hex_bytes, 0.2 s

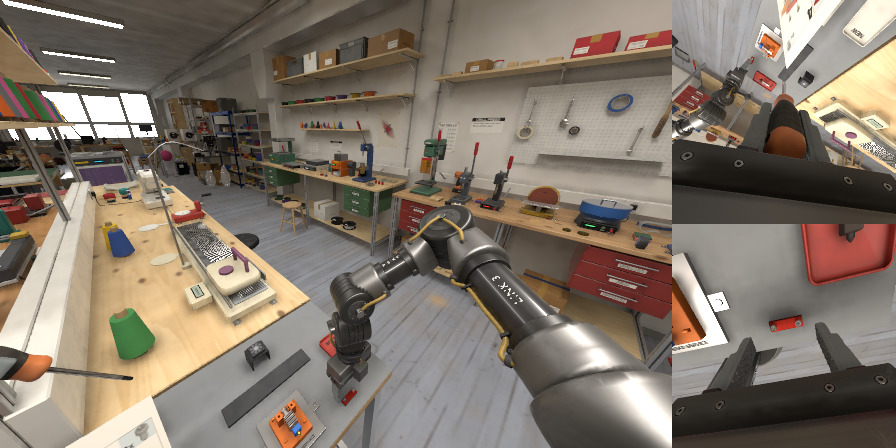R 34 614 364, 0 100 1, 72 -1 70, 72. L -381 241 165, 44 81 38, -85 24 47, 31. Base. Camera 672, 0 40 92, 100 0 0

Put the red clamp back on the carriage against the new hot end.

800800800800800800590800800800800800800FFF800800800
